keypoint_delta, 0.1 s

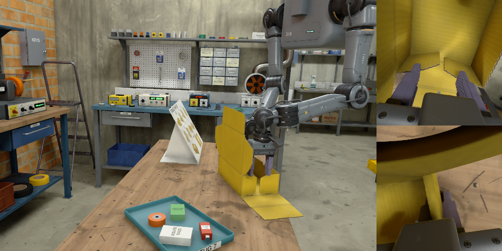R 194 458 1305, -35 94 -4, -22 -4 97, 16. L 277 392 1077, -1 100 -1, 97 1 24, 61. Base. Camera 482, 1 20 98, 100 -3 0

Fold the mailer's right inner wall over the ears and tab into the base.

R511520510492497505494496496 L505508502507499501498501500 B500500500
